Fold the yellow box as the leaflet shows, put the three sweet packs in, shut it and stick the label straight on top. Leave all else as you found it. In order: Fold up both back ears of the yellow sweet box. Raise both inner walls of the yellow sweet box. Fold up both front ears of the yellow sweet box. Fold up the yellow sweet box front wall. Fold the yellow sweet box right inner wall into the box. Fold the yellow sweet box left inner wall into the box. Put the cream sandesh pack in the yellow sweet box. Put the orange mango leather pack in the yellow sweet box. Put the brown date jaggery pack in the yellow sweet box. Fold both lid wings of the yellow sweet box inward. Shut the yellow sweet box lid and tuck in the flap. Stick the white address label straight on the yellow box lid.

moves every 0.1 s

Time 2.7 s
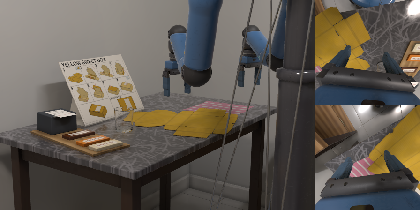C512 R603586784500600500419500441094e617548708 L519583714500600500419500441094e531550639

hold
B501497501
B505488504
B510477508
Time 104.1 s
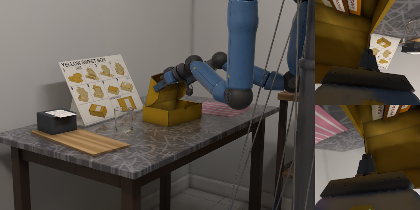C512 R531586798440553560428498430002e640574740 L497586760434553553438502421002e570574660

R512514487517499518500 L513514489517501519500
R508512490513499514500 L510513493513501515500
R506512493511499512500 L508512495511501513500
R505511494510499510500 L507511496509501511500
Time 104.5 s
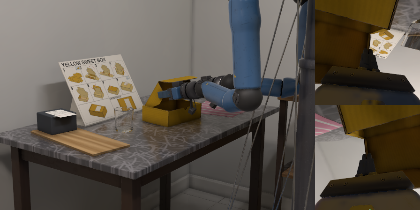C512 R536592794430520568430496429002e654573736 L502593756424520562437504422002e576572646

R504509494509499508500 L507510497508501510524
R503505496506498505500 L505506498504502507500
R503503498503498501500 L502503497500504504500
R501500500 L500501498
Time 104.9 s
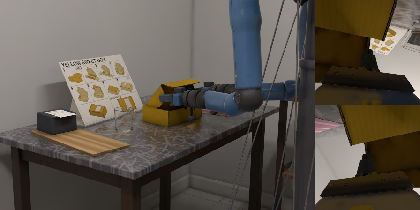C512 R537595793428511568431497428002e656573736 L503595754425511565435502424006e576572644

L500500499
hold
hold
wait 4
L499499500
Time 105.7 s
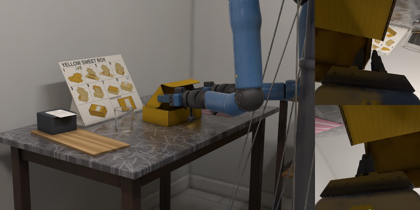C512 R537595793428511568431498427002e656573735 L503595754425511565434502425026e577572644

R501498500
hold
hold
L508498492
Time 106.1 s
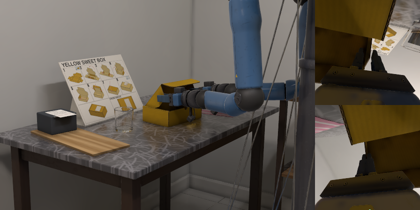C512 R537594793428511568431498427002e657573735 L503594754425510565434502425026e577572644

L517496483498501501516
R500499500 L522490473492505504500
L522485467486508506500
L515485475485508506500
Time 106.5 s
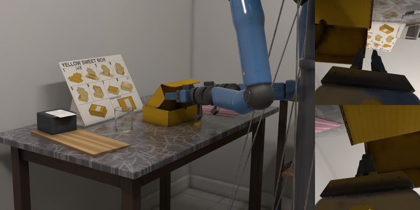C512 R537594793428511568431498428002e657573735 L512590742430516569429487431030e582567630

L507487487487507506500
L503488494487507506500
L503488494487507505500
L503487495486508506500
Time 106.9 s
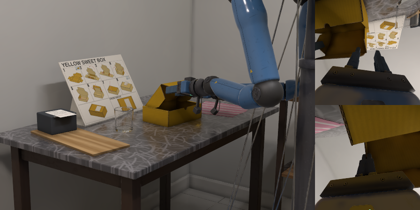C512 R537595793428512568431498427002e656573735 L514584739436525572424469443042e588564625

L504486500485509507500
L505485505483510507500
L505484507482510507500
L506483511479512509500
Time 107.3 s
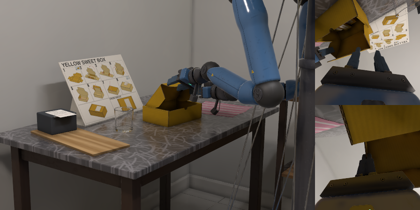C512 R537594793428511568431498427002e656573735 L515578740442535574422451462042e589565628

L508480516474515511500
L511482525470517513500
L513489534468518513500
L514495540469517512500
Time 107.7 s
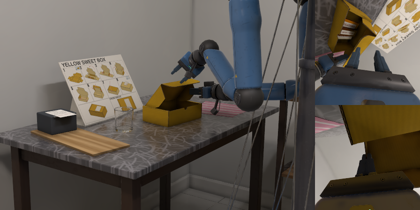C512 R537594793428511568431498428002e656573735 L520571751451556567429430508042e576572645

L514498543471516512500
L512500537478512509500
L509502527487507505500
L505503515
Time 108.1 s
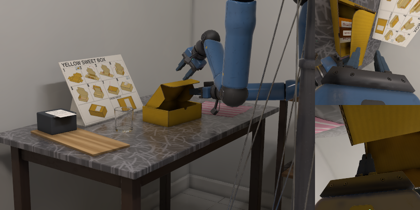C512 R537595793428511568431498427002e656573735 L525571768453570554445429544042e568574669

L502502505499501500500
hold
L500500499
hold
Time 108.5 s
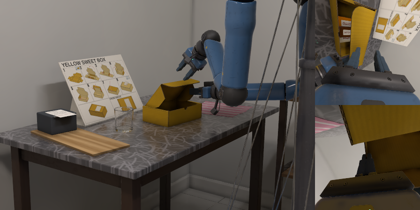C512 R537595793428511568431498428002e657573735 L526572768454570554445429544042e567573671

L498503501
R500499500501499501524 L494507503500501500500
L494510503
R500499500500500501500 L497510501
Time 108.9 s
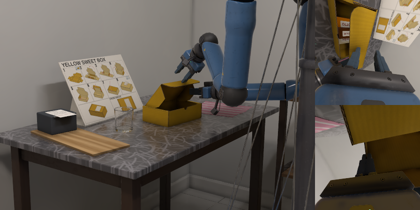C512 R537595793427511568432498427003e657573735 L524575769454570555445430545042e567573670

L500508500
hold
R504499496
R511498490500500499500
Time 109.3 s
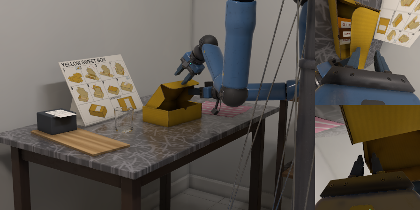C512 R539594792427511568432498427026e657573735 L524577769454570555445429545042e568574669

R521495488501498496500
R530492490501494493500
R530491495501492491500
R523492502501492491474
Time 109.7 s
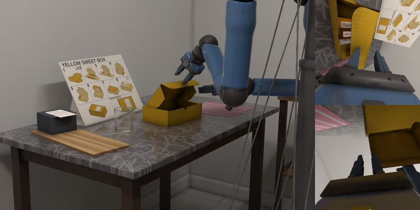C512 R551591788423519561439506421026e671570731 L524576769454570555445429545042e568574669

R513494506501492492500 L501502499
R504496507501493492500 L502506498
R499498507501494492500 L503509497
R498498507501493492500 L503509496
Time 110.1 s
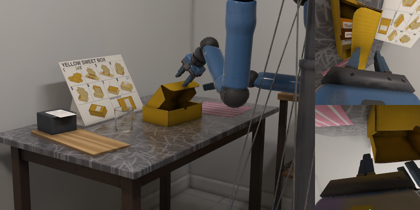C512 R552590791420526554447513416000e672569726 L525579769454570555445429545042e568574667

R498497508501492492500 L503507497
R498497508501491491500 L503505498
R498497508501490490500 L502505498
R498497509501490490500 L502506498
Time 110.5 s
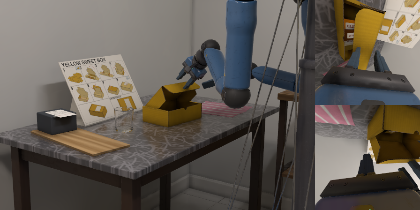C512 R552588795418538543463521410000e666571724 L526581767454570555445429545042e569574665

R498498509501490490500 L502505498
R495497512502487486500 L501504499
R490497517502482480500
R483499521502477475500 L500501500
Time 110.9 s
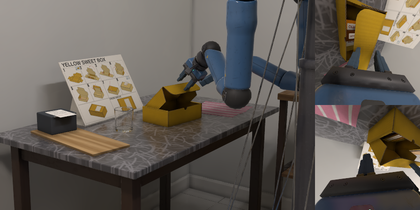C512 R548587802422557525491529405000e653573731 L527583767454570555445429545042e569574663

R473503522503474472500
R464506522503474471500
R460507520503474471500
R458506514502475472500
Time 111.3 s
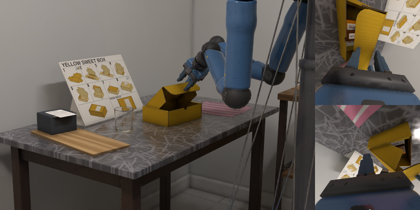C512 R532590811448585501542526413000e623569758 L527583767454570554445430545042e569574663

R455507503502479476500
R453511491502483481500
R452514481502486485500
R453518475502489488500
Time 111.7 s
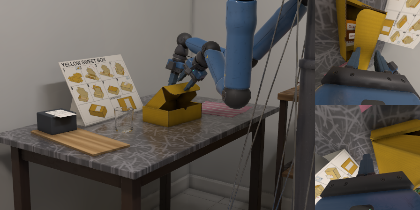C512 R514594808472596493566514426000e597553769 L526583767454570555445430545042e569574663

R457525471502493491500
R465530470501496495500
R477527476500498498500
R487520485
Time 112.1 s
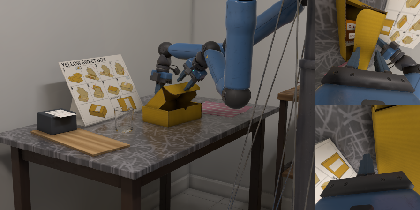C512 R498606795483598492573507433000e581540767 L526583767454570555445430545042e569574663

R495510493
R499503498
hold
hold
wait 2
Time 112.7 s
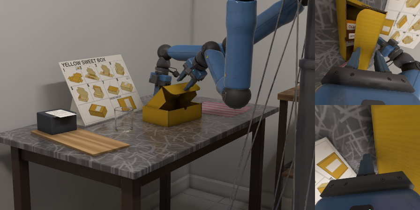C512 R498608794482598493573508432000e580539766 L526583767454570555445429545042e569574663

R499500500
R499501500
hold
hold
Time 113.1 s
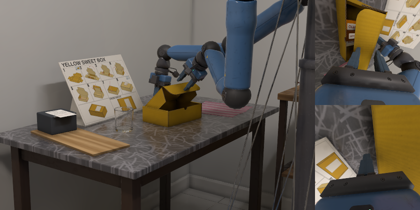C512 R497608794482598493573508432000e580539767 L526583767454570555445429545042e569574663

R507500495 L499502501
R512501490501500501500 L499506501
R509502492 L498509502
R503500497 L497511503
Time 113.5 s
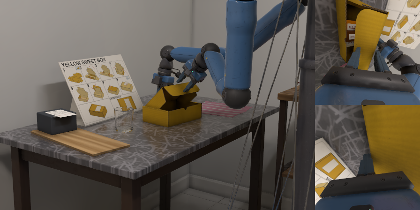C512 R500609791481598494573510432000e585545764 L526585767454570555445429545042e569574663

R501500500 L496513503
L496515504
L495516505
L495518506
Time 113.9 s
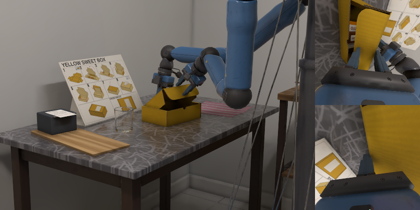C512 R500608792480598495572511432000e585545764 L525588768454569555445429544042e569574662

L494522505
L494525505
L496525506
L496524507
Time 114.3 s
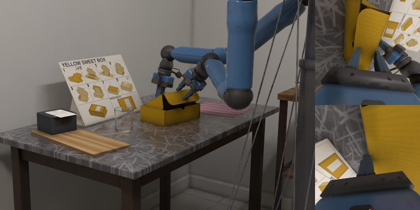C512 R499608793479598497571513431000e585545764 L526594767452569555446428543041e570574659

L495521507
L494518507497502497510
L496516506492502491500
L502513501486502484511
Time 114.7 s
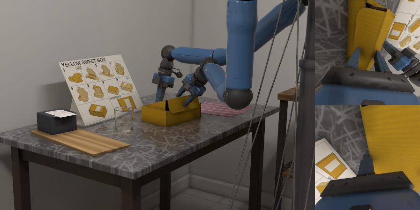C512 R500608792480598496572512431000e585546763 L526601767457575551442434548043e569574662

R502501497498499498500 L507509496483503480500
L507507495482503480500
L505507496486502485500
L503510497490501489500
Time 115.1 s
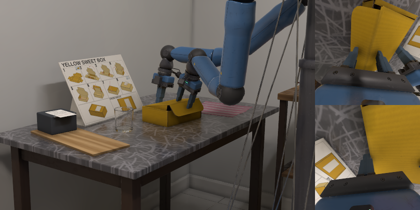C512 R500609791481598494573510432000e585545764 L528604766480593532430464562054e565573675

L501511498494500493500
L500511499497500497500
L500508500
L500507500
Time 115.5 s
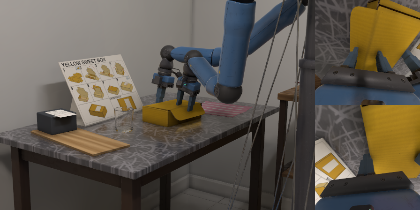C512 R500609791481598494573510432000e585545764 L529608765486595526428472564054e564572677

hold
hold
L500503498504500504500
L500500496509500510500
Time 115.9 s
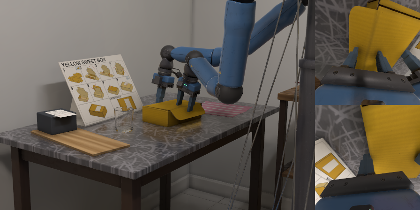C512 R500609791481598494573509432000e585545764 L529608765482594529429467563054e565573675

L499498497511500511500
L497495501512499511500
L497493503512499512500
L497491503510500511500
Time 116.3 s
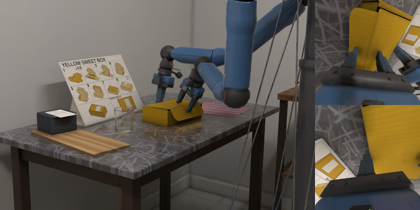C512 R501609791482598494573509432000e585545764 L528607765466583544437445555054e569574664

L497490504506500506500
L496489504
L496487505501500501500
L496485504
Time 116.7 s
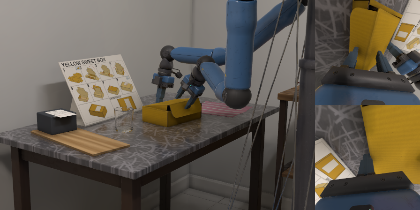C512 R500609791482598494573509432000e585545764 L526602766462579549440439551054e569574663

L496483504
L495481505
L493480506
L493482507
